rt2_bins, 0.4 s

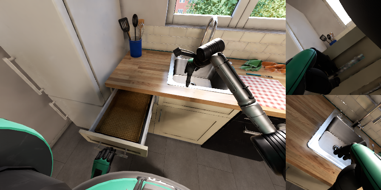R 589 -92 323, 0 0 -100, 100 0 0, 96, tips 15 -12 123, 21 106 124, 4 106 125, -13 107 122, -28 104 102. L 208 221 32, 82 0 -58, -58 1 -82, 11, tips 15 -38 124, 21 -63 126, 4 -64 125, -13 -66 122, -27 -61 109. Base. Head 14 46. Camera 86 20 679, 66 17 -73, 25 -97 0

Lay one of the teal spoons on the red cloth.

0 128 128 128 128 128 128 0 128 128 128 128 128 128 128 128 128 128 128 128 128 128 128 128 128 128 128 128 128 155 128 137 128 128 122 128 128 123 128 128 124 128 128 119 128 128 128 128 128 128
